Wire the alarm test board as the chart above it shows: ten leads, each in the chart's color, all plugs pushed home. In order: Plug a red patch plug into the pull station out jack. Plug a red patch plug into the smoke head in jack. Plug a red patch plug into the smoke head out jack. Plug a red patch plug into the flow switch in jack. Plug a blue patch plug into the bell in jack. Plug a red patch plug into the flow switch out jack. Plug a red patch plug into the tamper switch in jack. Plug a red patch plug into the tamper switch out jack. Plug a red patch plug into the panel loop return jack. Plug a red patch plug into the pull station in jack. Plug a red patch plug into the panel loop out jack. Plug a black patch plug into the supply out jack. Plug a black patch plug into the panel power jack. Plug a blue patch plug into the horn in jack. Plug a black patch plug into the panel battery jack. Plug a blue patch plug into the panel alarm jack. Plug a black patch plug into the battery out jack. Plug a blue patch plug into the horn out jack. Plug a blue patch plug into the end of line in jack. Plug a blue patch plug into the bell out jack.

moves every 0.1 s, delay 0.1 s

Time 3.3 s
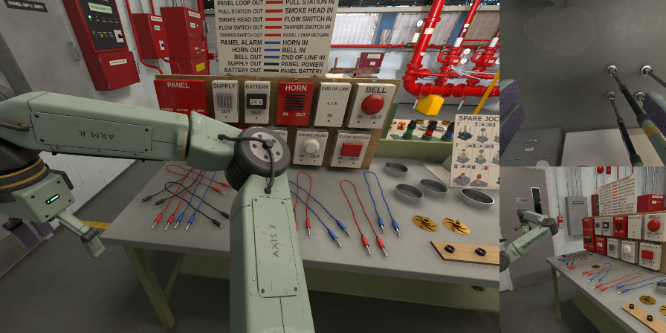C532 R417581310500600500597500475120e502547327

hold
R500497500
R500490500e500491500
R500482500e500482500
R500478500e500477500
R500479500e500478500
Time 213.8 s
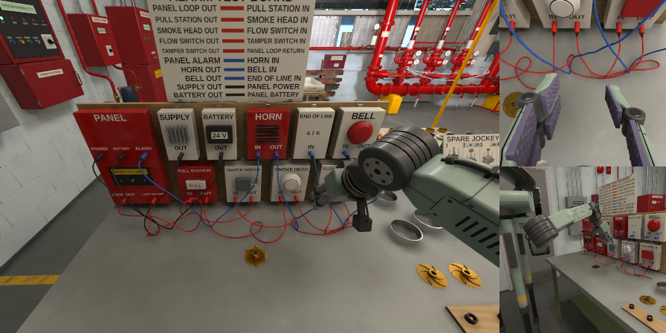C532 R543587343500584555600499502050e587553232

R469511491494500501500e500493518
R484506497e502502515
hold
R499500500
hold
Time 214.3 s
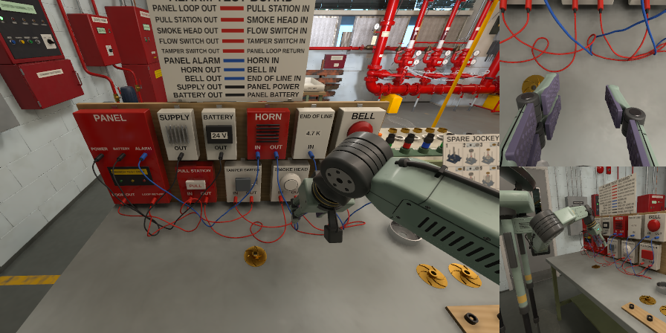C532 R535590340499586550600500502050e587552237

hold
hold
hold
hold
hold
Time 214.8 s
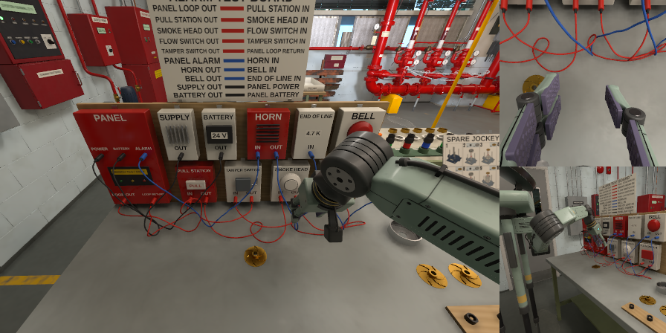C532 R535590340499586550600500502050e587552237

hold
hold
hold
hold
hold
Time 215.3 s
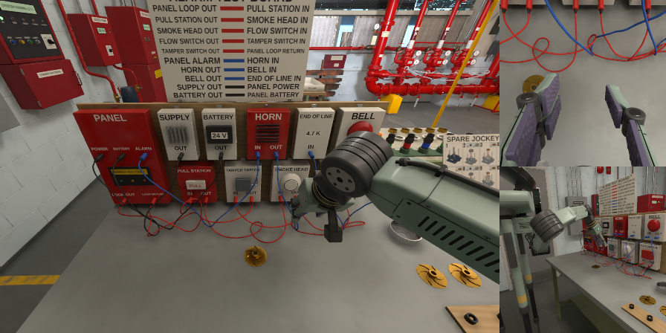C532 R535590340499586550600500502050e587552237

done
